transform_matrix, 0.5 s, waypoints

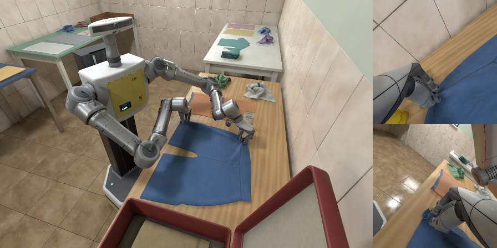R 286 254 19, 0 0 -100, -36 93 0, 0, tips 17 40 135, 25 53 135, 7 54 136, -11 51 131. L 675 325 19, -1 0 -100, -93 -37 1, 0, tips 17 -39 135, 25 -54 136, 2 -53 135, -11 -49 131. Base. Camera 935 -513 834, -49 59 -64, 77 63 0
right matrix: -0.932 -0.362 0.004 0.286 -0.362 0.932 0.001 0.254 -0.004 0.000 -1.000 0.019; gripper: 0.000; thumb: 0.017 0.040 0.135; index: 0.025 0.053 0.135; middle: 0.007 0.054 0.136; ring: -0.011 0.051 0.131
left matrix: 0.367 -0.930 -0.007 0.675 -0.930 -0.367 -0.001 0.325 -0.002 0.007 -1.000 0.019; gripper: 0.000; thumb: 0.017 -0.039 0.135; index: 0.025 -0.054 0.136; middle: 0.002 -0.053 0.135; ring: -0.011 -0.049 0.131
base: 0.000 0.000 0.000

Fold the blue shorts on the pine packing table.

right matrix: -0.932 -0.362 0.001 0.290 -0.362 0.932 0.000 0.242 -0.001 -0.001 -1.000 0.061; thumb: 0.023 0.084 0.110; index: 0.019 0.030 0.123; middle: 0.005 0.041 0.128; ring: -0.011 0.051 0.132
left matrix: 0.367 -0.930 -0.007 0.679 -0.930 -0.367 0.000 0.318 -0.003 0.007 -1.000 0.049; thumb: 0.023 -0.084 0.111; index: 0.019 -0.029 0.123; middle: 0.006 -0.041 0.128; ring: -0.011 -0.051 0.132
